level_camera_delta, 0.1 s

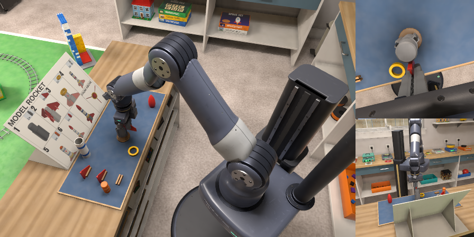R -205 860 632, 0 100 0, 25 0 97, 2. Base. Camera 970, 0 79 61, 100 0 0

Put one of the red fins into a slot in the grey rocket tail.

R501506501500500500498
